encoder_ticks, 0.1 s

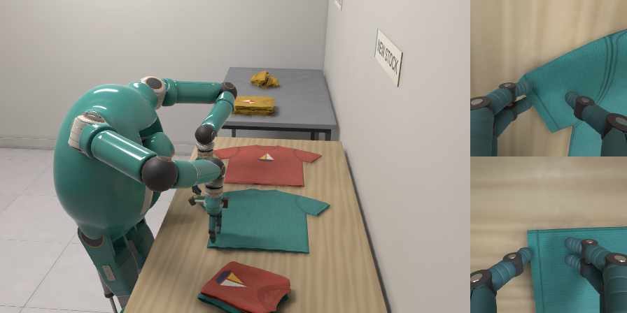R joints 82 50 -89 114 -101 72 163, 372 -120 39, 0 -1 -100, -16 99 0, 39, tips 0 -29 146, 12 27 147, -12 27 147. L joints 72 61 -86 139 -113 78 105, 257 168 41, 0 1 -100, 99 17 0, 39, tips 0 29 145, 12 -28 147, -12 -28 147. Torso joints 488. Base. Camera 791 -1546 945, -22 89 -39, 97 24 1
2984,2619,1036,3343,896,2868,3904,39,0,-29,146,12,27,147,-12,27,147,2866,2741,1067,3629,760,2938,3247,39,0,29,145,12,-28,147,-12,-28,147,488,0,0,2048

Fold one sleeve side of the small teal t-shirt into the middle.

2976,2611,1032,3337,884,2863,3908,39,0,-29,146,12,28,147,-12,28,147,2855,2736,1061,3621,744,2934,3245,39,0,29,146,12,-28,147,-12,-28,147,488,0,0,2048
